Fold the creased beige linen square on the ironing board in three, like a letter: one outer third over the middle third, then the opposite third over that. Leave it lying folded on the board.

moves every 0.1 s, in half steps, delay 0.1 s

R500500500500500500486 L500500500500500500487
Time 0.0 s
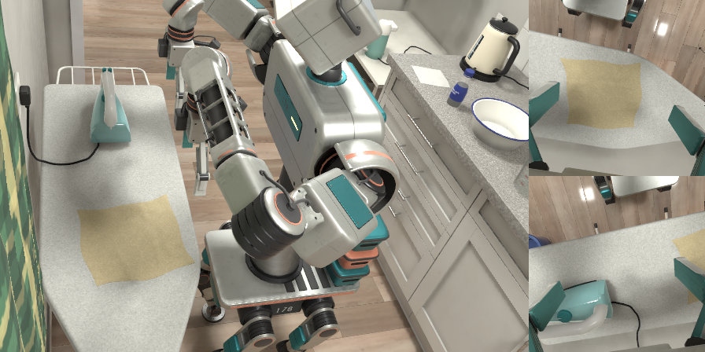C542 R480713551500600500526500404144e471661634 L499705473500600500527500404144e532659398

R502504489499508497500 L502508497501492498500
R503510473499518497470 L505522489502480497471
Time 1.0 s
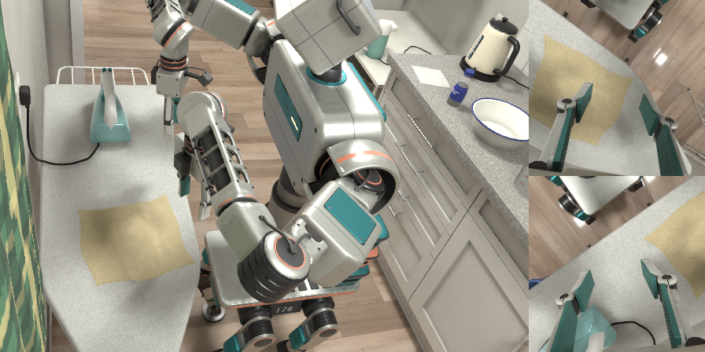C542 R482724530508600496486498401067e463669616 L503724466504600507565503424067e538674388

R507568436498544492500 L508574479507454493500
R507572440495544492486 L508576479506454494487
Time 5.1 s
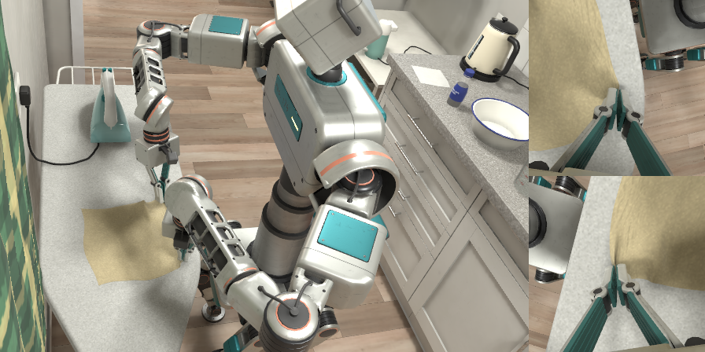C542 R481763507515598485429500430002e459702600 L501763460503598521599500485001e550703379

R476448489500512500500 L478448491500478500500
R478462491500510500500 L479464492500482500500
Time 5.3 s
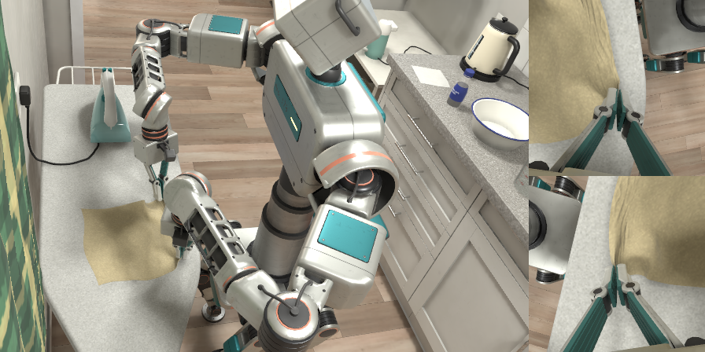C542 R480760506515598485427500431002e459700600 L500759459502598521599500489001e550702379

hold
R495494497
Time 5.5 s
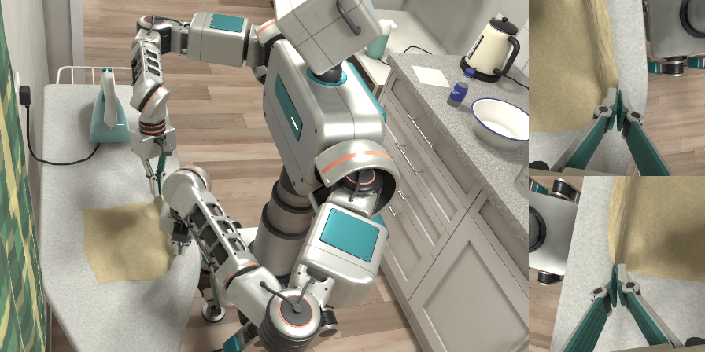C542 R477756505514598484425500434002e459698599 L498756459501598521600500495001e550700379

hold
hold
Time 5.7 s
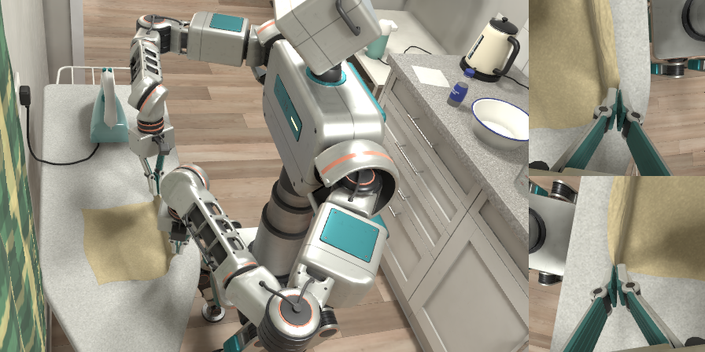C542 R477755505514598484424500435002e459697599 L497755458501598521600500497001e550700379

hold
R487490494500506500500 L490488494500488500500
R474478488500512500500e500494493 L479478489500478500500
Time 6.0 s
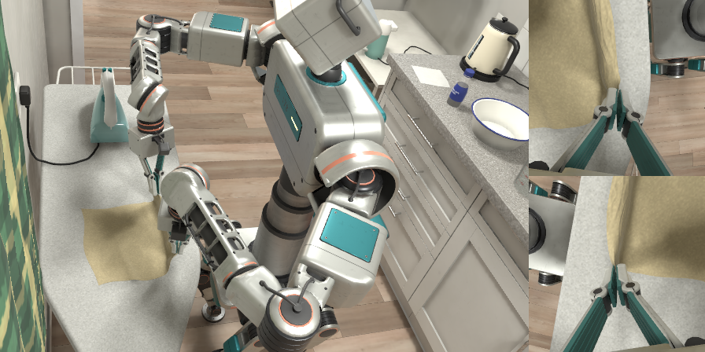C542 R477755505514598484424500435002e459697599 L497755458500598521600500497001e550700379

R455476478500518500500e500492488 L459474479500470500500
R442484472500520500500e501494479 L445484475500468500500
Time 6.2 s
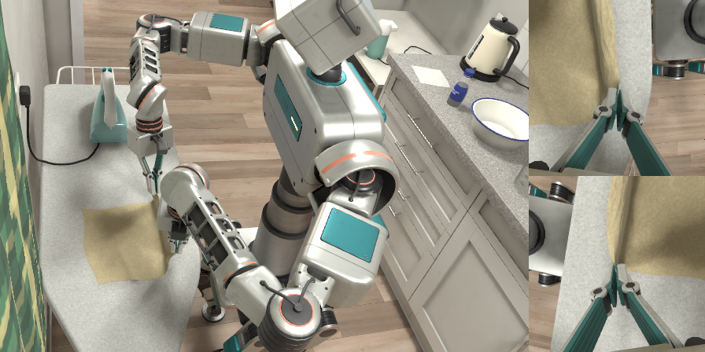C542 R475753504514598484423500437002e459697598 L496753458499598521600500502001e550699379

R434498470500520500500e502498475 L437496472500468500500
R432510469499520502500 L437510472500468500500
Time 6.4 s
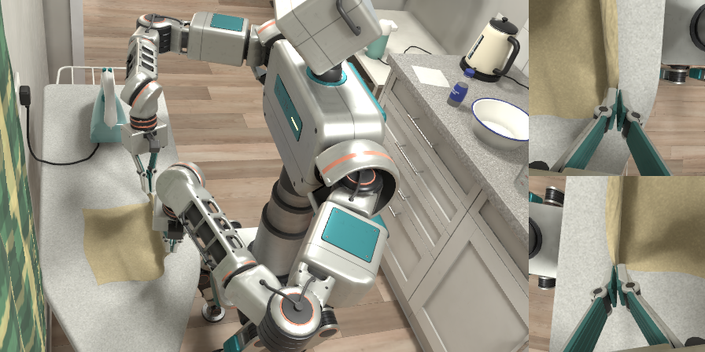C542 R471752502513598483419500441002e459696597 L492752456498598521599500511001e549698379

R440526471499518502500 L443524474499468502500
R448536477499518502500 L453536477499468502500
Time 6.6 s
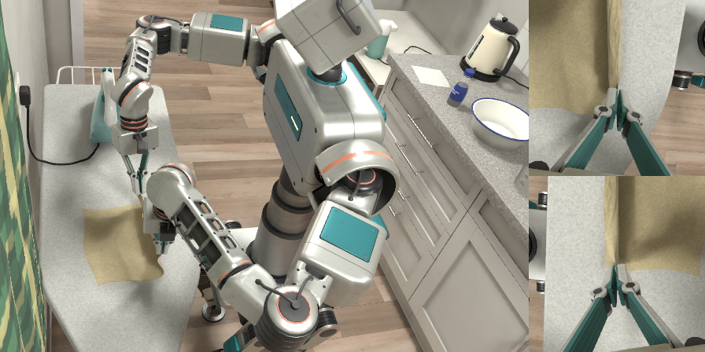C542 R464752499512598482415500447002e459696594 L486752453496598521598499522001e547699380

R463542484500516500500 L466542483499470502500
R474542488500516500500 L477542488499474502500
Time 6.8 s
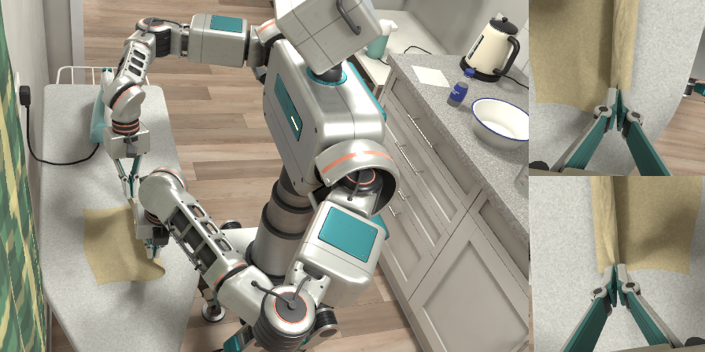C542 R461755497511598482413500450002e459697593 L483754451494598520596500529001e547700381

R485536493499512502500 L487536494499480502500
R493526496501510503520 L494526498500486500520
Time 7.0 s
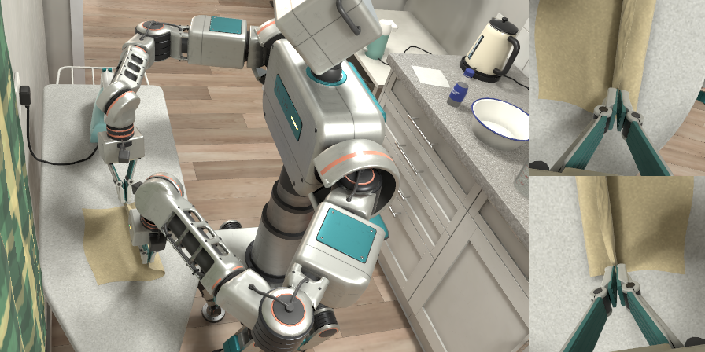C542 R458759496510598481411501455002e459700592 L480759450492598519593500538001e547703381

L497514501500492500500
R500504500500502500538 L498504499500496500538
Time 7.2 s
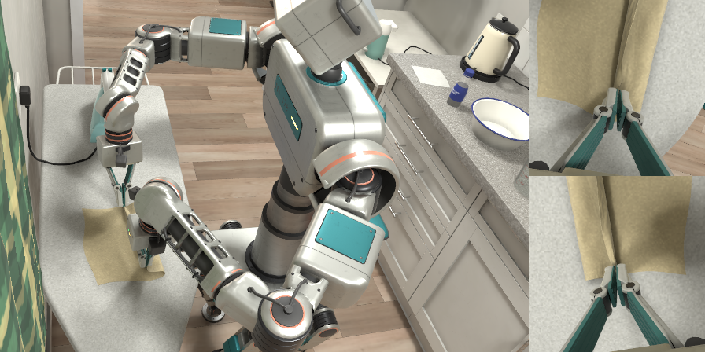C542 R457761496509598481410500457002e459701592 L480760450491598519591500541001e547703381

R500500500
R498496499500502500500 L498496499500498500500
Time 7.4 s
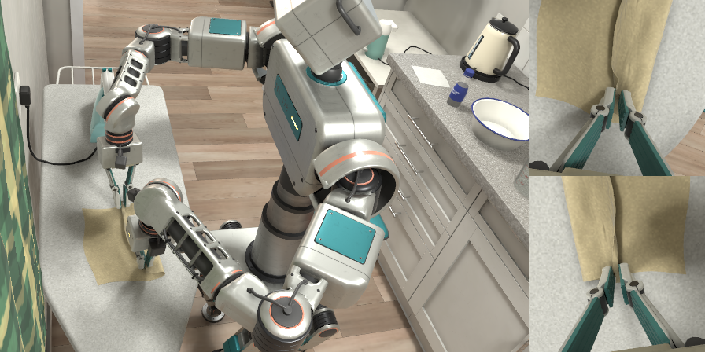C542 R457761496509598481409500458020e459701592 L479761450491598519591500542017e547704381

R487492494500510500500 L487492494500490500500
R473490487500518500500 L471488486500482500500
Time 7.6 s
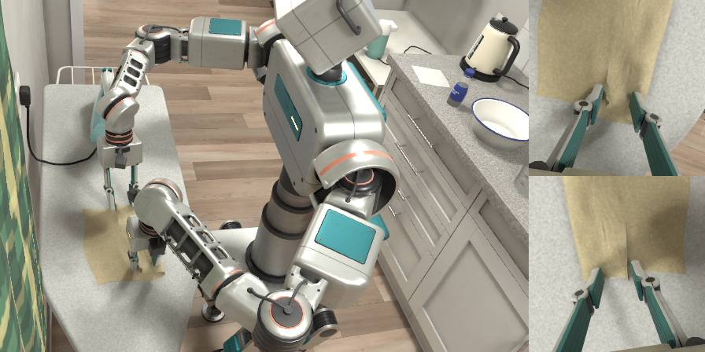C542 R457761496509598481409500458040e459701592 L479761450491598519591500542040e547704381

R447484478500526500500 L446484473500474500500
R428482471500532500500 L426480460500468500500
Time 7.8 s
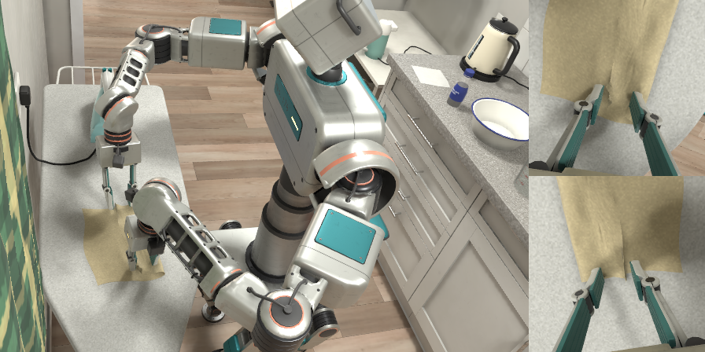C542 R455760495508598481408500462040e459701591 L478760449490598518589500546040e547703381

R413478466500534500500 L412480452500466500500
R410480467500534500500 L410480448500466500500
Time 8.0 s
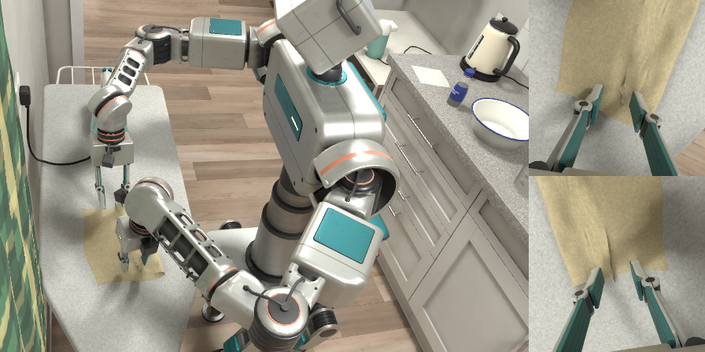C542 R450759493507598480405500469040e460700589 L472759446489598518585500553040e545703382

R417484471499530502500 L420484451500470500500
R431488478499526502500 L434490458499474502500
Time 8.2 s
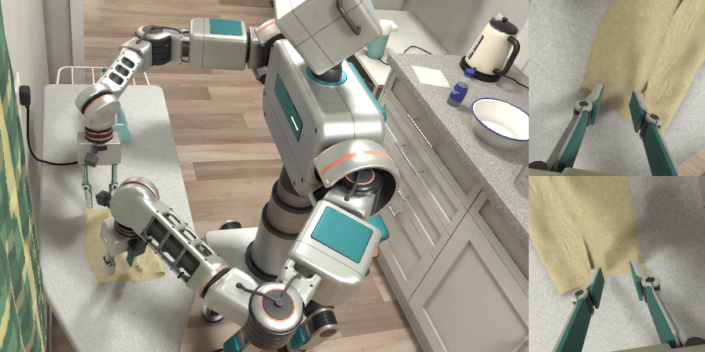C542 R443757490505598480402501479040e460698584 L465757442488598517579499561040e542702384

R455492486499518502500 L459494472499482502500
hold
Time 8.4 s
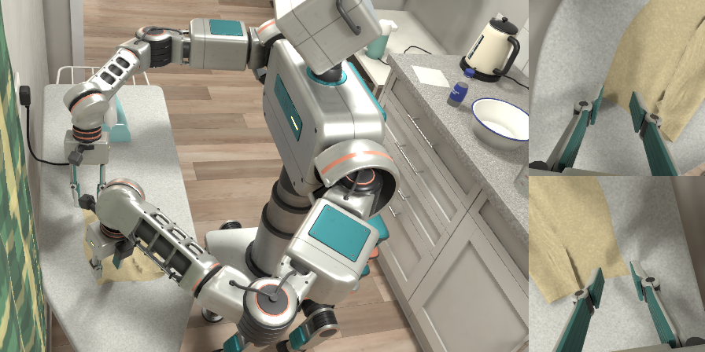C542 R436756488504598480401501487040e461697581 L459756438487598516574499568040e540701385

hold
hold
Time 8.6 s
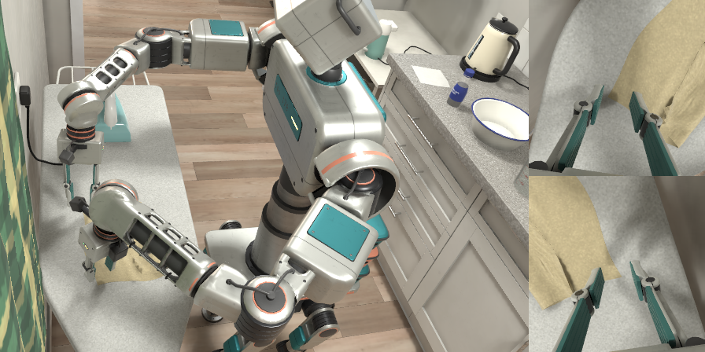C542 R434755487503598479400501491040e461696579 L456755437486598515571499570040e539701386

hold
R502516504500504500500 L494516498500504500500
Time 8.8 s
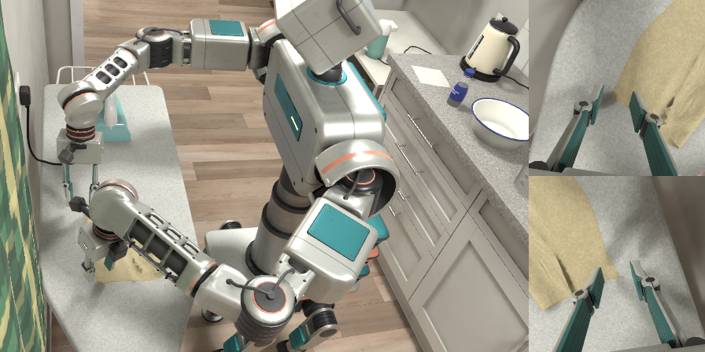C542 R434755487502598479400500491040e461696579 L456755436485598515571500571040e539701386

R503530507500508500500e499528509 L488530500500508500500
R503540507500508500500 L488540500500508500500
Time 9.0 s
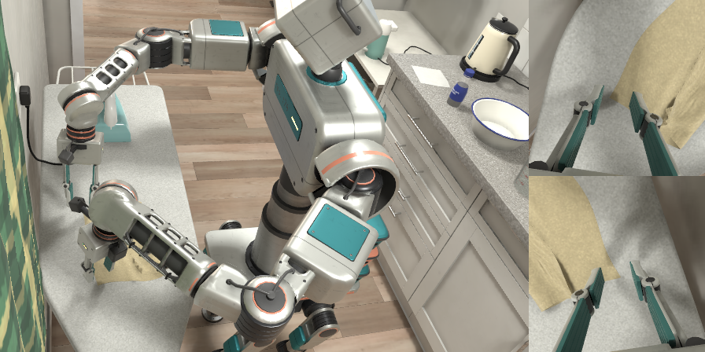C542 R434756487502598479400500492040e461697580 L456756436485598515572500570040e539701386

R502540504500506500500 L493538500
R502532501 L497532501
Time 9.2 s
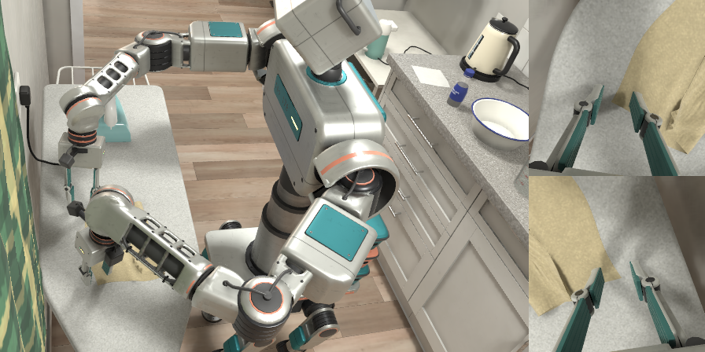C542 R434760488502598479400500495040e461700581 L455760436486598515573500568040e538703386

R502524501500502500496 L500524500500502500496
R504516500 L502516504
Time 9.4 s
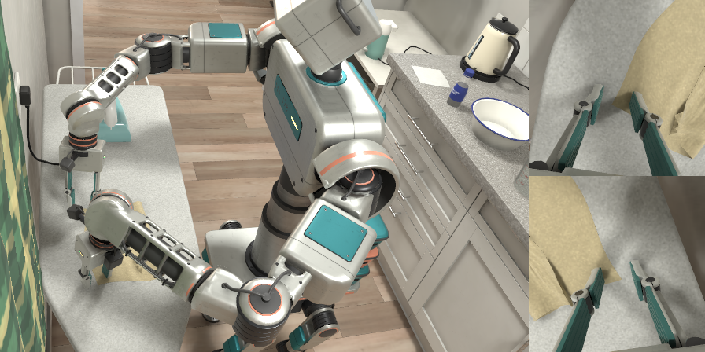C542 R434762488501598479400500495040e461702581 L455762436486598515574500568040e538704386

R509510501500500500487 L506510506500500500487
R512510500 L507508507
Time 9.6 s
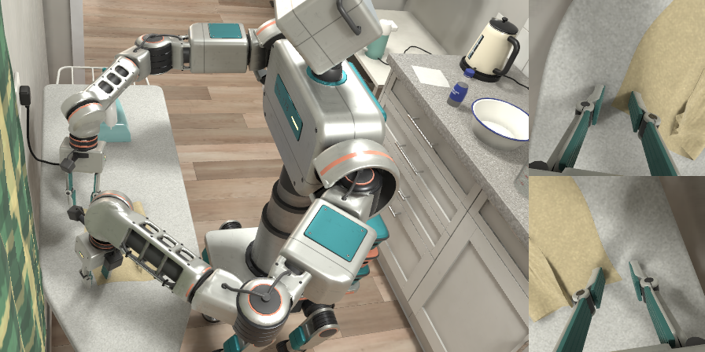C542 R435763488502598479400501496030e461702581 L455763437486598516574499567030e538704387

R509508501502500501491 L507508507499500502491
R513510501 L511510509
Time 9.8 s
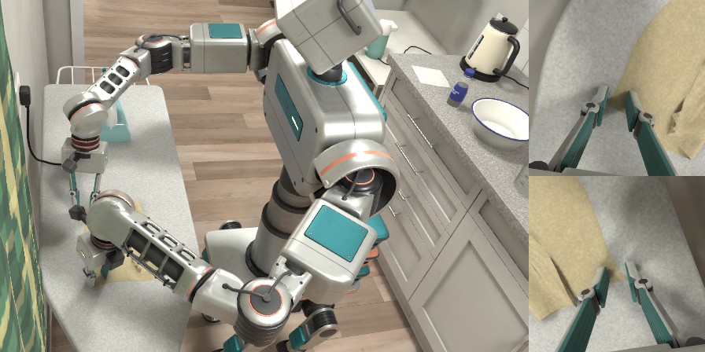C542 R436763488501598479400501496023e461702581 L455763437486598516574500568023e538705386

R511510502502500501491 L509510508499500502491
R513510501500500500500 L511510509
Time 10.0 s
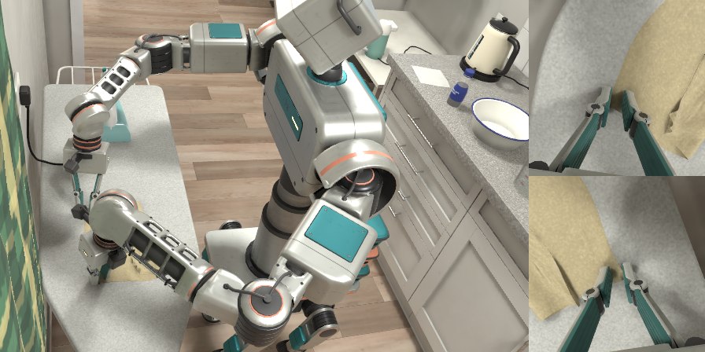C542 R437763488501598479400500496013e461702581 L456763438485598515574500567013e538705386

R509510501499500502495 L507508507500500500495
R509508501500500500500 L509508508
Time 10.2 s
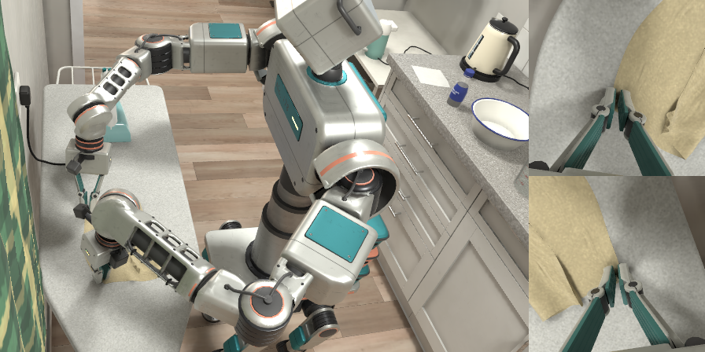C542 R438763488501598479400500496002e461703582 L457763439485598515574501567001e539705386

hold
R504506500 L505506503
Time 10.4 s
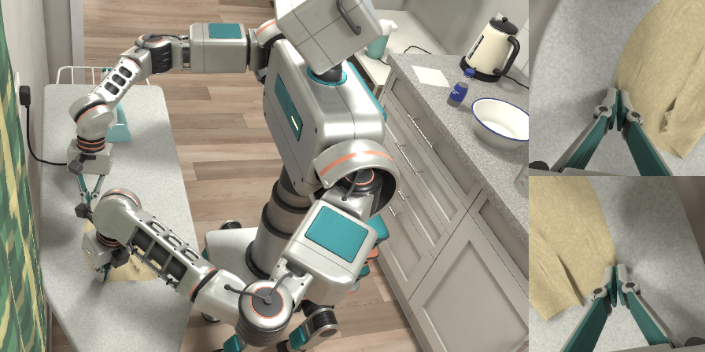C542 R438763488501598479400500496002e461703583 L457763439485598515574501567001e539705386

R504502500 L505502503
R508486503501498498500 L507486504499502497500
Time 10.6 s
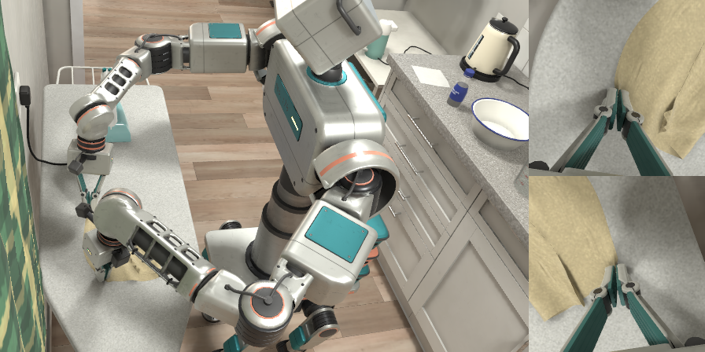C542 R438763488501598479400500496002e461703583 L457763439485598515574501567001e539705386

R511468505500494500500 L511468505499506497500
R517450506500490500500 L521450508500510500500e503480495
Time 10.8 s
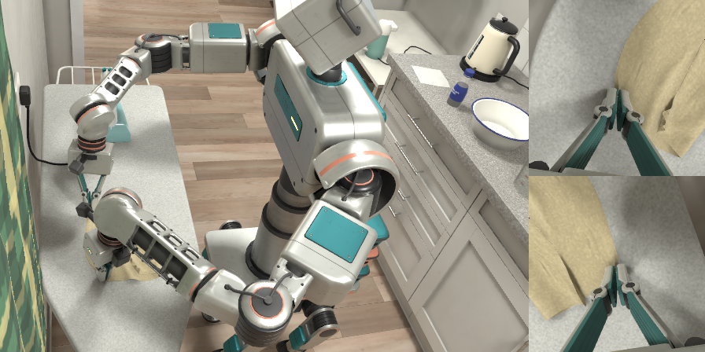C542 R439763488501598479400500495002e461703583 L458763440486598515574500567001e539705386

R524446511500486500500 L529446511500514500500
R521462508 L525462509
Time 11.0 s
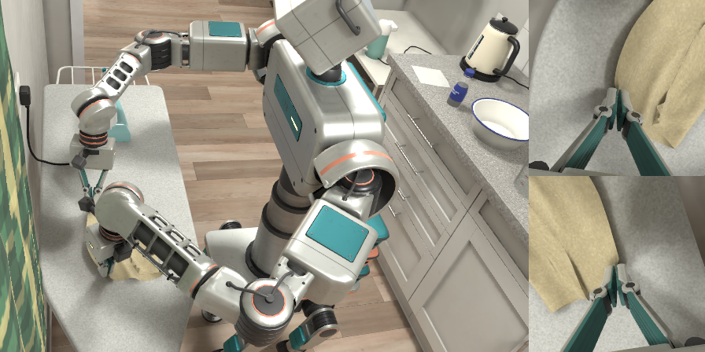C542 R440758489501598479400500492002e461701583 L460758441486598516576500565001e539703385

R511480505
L503494502
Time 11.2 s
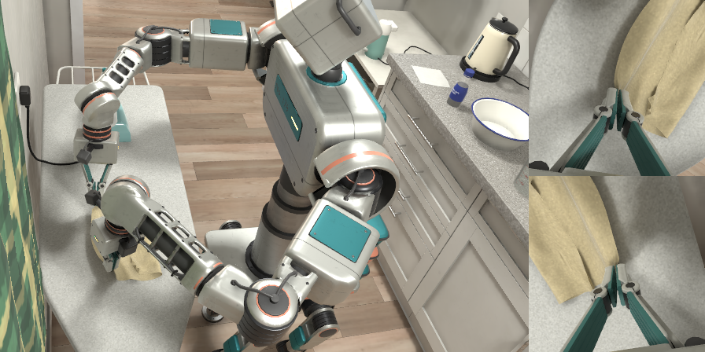C542 R442755489502598479401500489002e460698585 L462755441487598516578501562001e540702385

R502498501500498500500
hold
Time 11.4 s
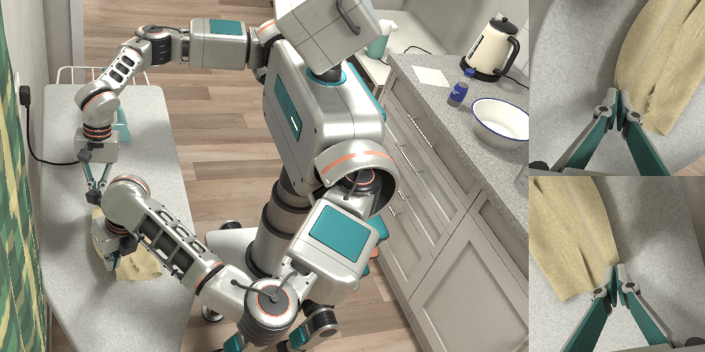C542 R442755489502598479401500489002e460698585 L462755441487598516579500562001e540701385

hold
hold
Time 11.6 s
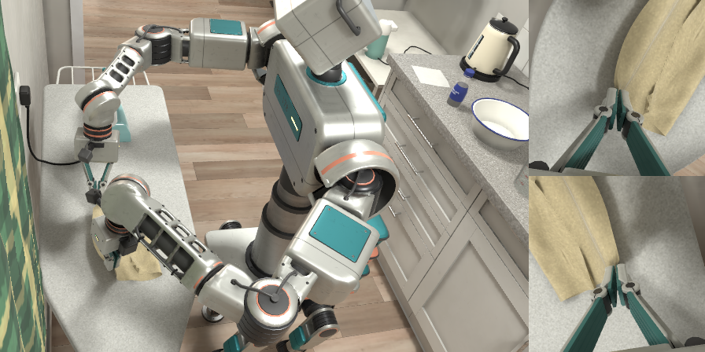C542 R443755489502598479401500488002e460698585 L462755441487598516579500562001e540701385

R516488508500494500500 L519488507500506500500
R537476516500488500500 L540474516500512500500
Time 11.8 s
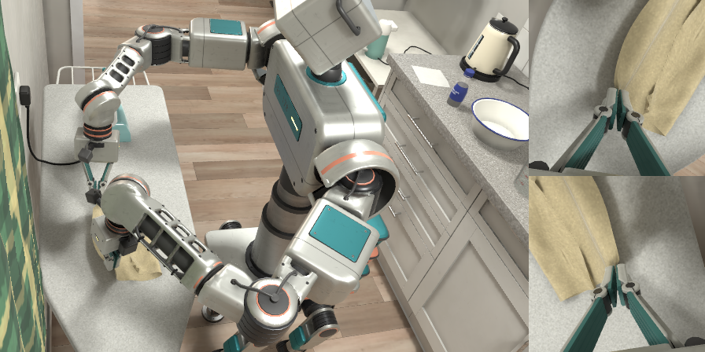C542 R443755489502598479401500488002e460698585 L462755441487598516579500562001e540701385

R556470524500482500500 L559470523500518500500
R566478527501480498500 L567476528500520500500
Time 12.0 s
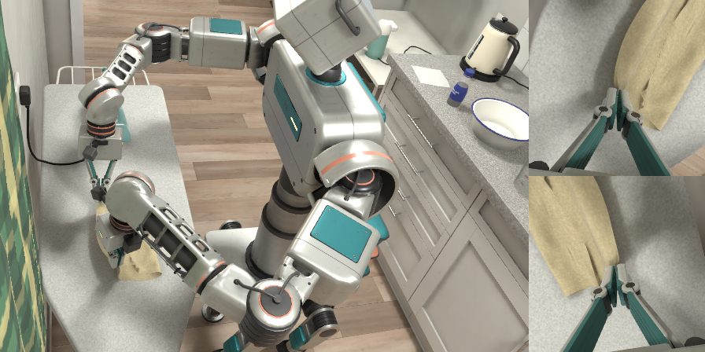C542 R447752491503598479401499483002e460696588 L467751443487598517582501558001e542700383

R564494526501480498500 L567494528501520498500
R562508525501480498500 L564506526501520498500
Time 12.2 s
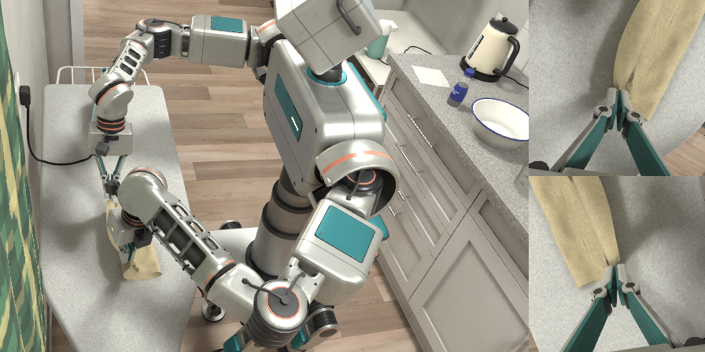C542 R451750493504598479402499479002e459695589 L471750445488598517584501554001e544699382

R554520523501482498500 L559520523501520498500
R548530518501482498500 L551530520501518498500
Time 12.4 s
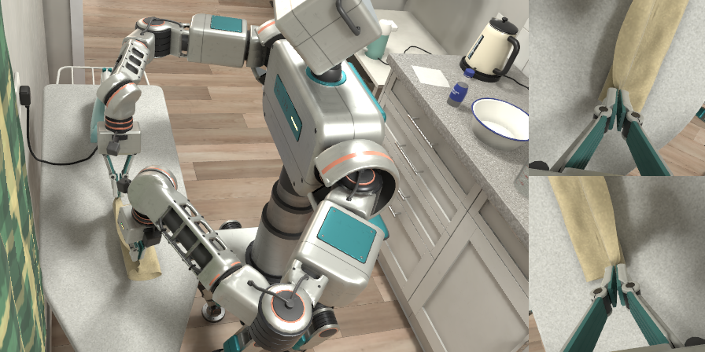C542 R456751495505598480404500473002e459696591 L476751447489598518587501549001e546699381

R534538514501484498500 L538540515501516498500
R522542509500484500500e501532510 L526542512501516498500
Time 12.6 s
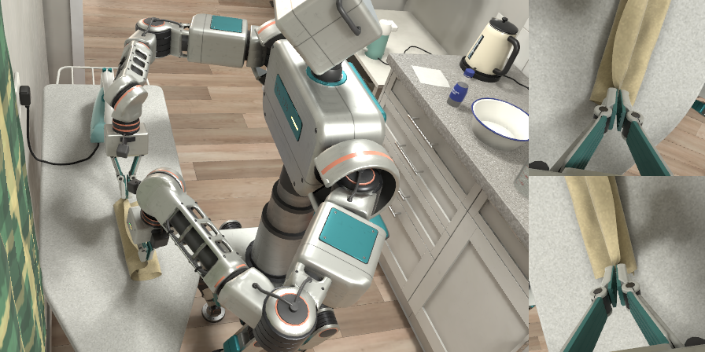C542 R460754497506598480405500469002e459697593 L481753449490598519589500545001e548700380

R513534506500488500500 L515536507500512500500
R508526503500492500538 L508526503500508500538
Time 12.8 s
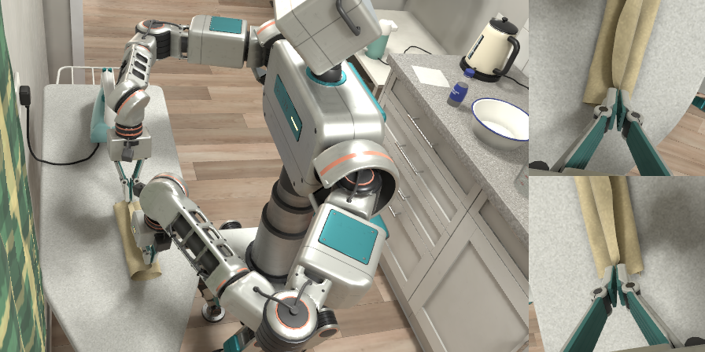C542 R462758498508598481407500464002e459700594 L483758450492598519592500540001e549703380

L503512499
R502502501 L501502498
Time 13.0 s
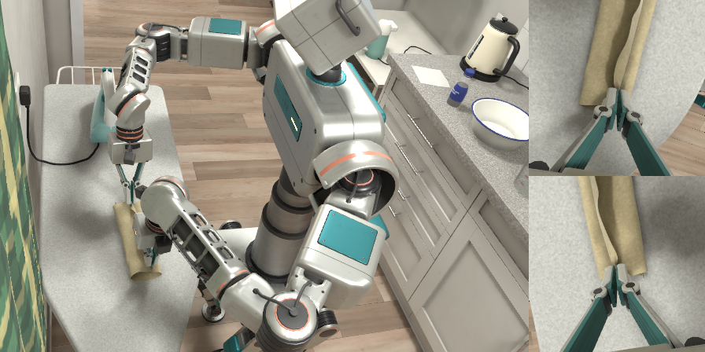C542 R462759498508598481407500462003e459701594 L483759450492598519592500539001e549703380

L500498500
hold
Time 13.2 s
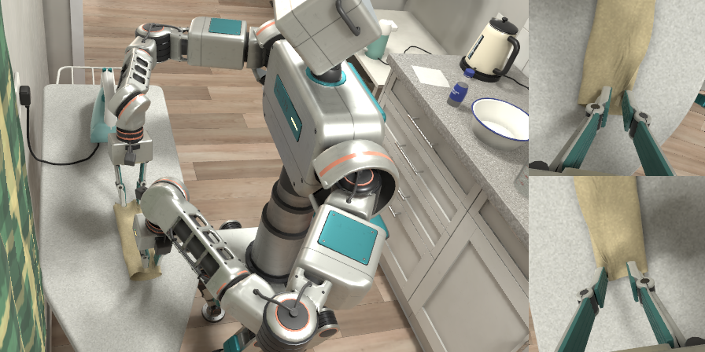C542 R463759498508598481407500462040e459701594 L483759450492598519592500538030e549703380

hold
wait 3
R511492505 L510492504
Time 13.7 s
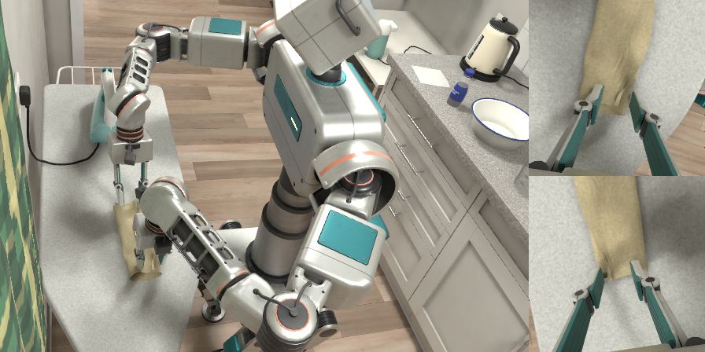C542 R463759498508598481407500462040e459701594 L483759450492598519592500538040e549703380

R520480513 L525480506
R534454529 L546454503
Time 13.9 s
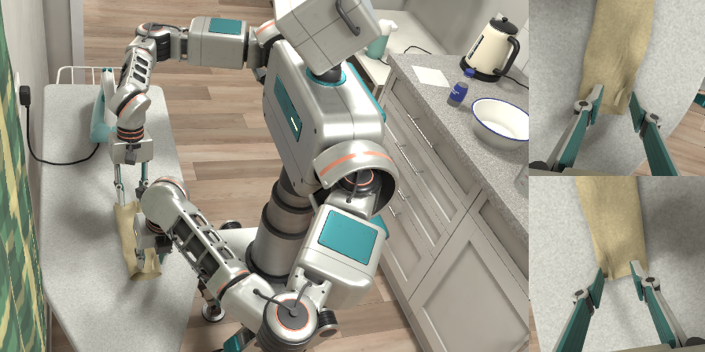C542 R463759498508598481407500462040e459701594 L484758450492598519592500539040e549703380

R540428545 L562428496
R534408559 L564408481
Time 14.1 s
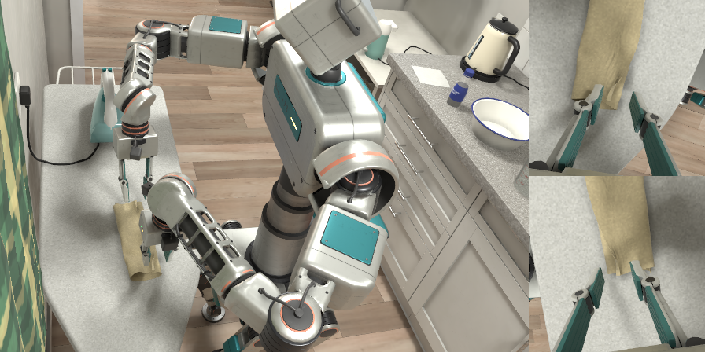C542 R466755500508598481407500462040e459700596 L488755451492598519592500538040e551702379

R522400566 L561400470
R505398567 L551398457
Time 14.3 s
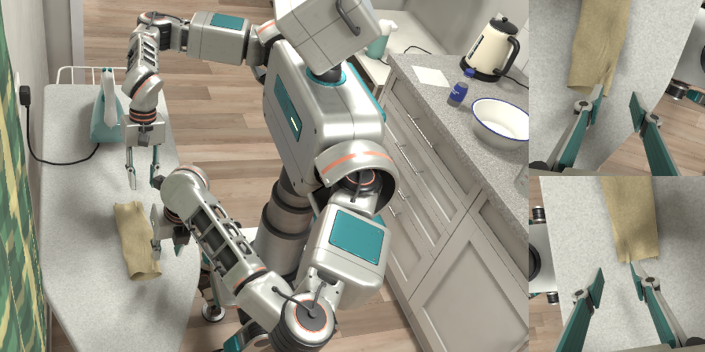C542 R469747505507598480407499462040e459696600 L493747449491598519592501539040e555699377

R494400565 L544398450
R489408559 L534408450
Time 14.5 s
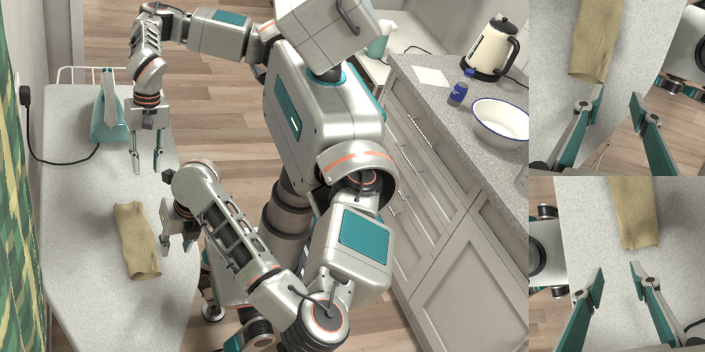C542 R469736512507598480407499462040e459688608 L498736444491598519592501539040e562693374

R488424549 L525424457
R491452532 L515452472
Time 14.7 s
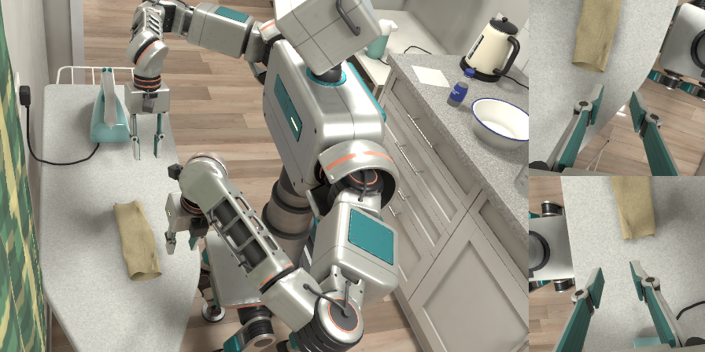C542 R468731516507598480407500462040e459686610 L500731441491598520592500539040e564691374

hold
hold
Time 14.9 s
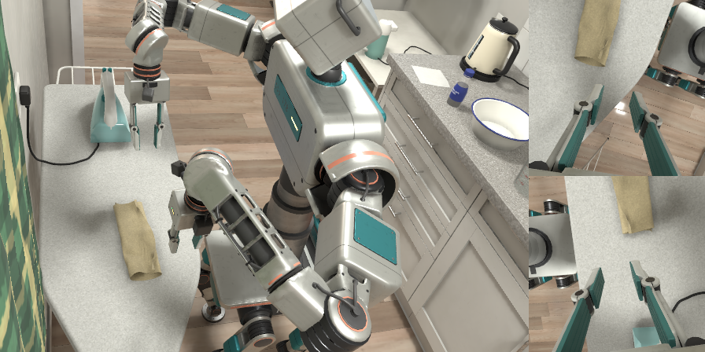C542 R468727518508598480407500462040e460683613 L501727439492598520592500539040e567689373

hold
hold
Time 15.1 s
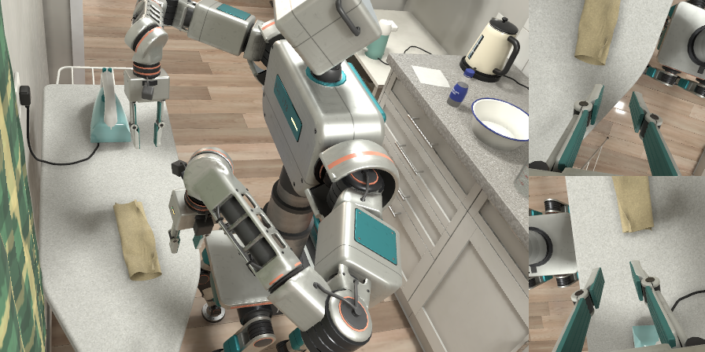C542 R468726519508598481407500462040e460682613 L501726439492598520592500539040e567689373

hold
hold
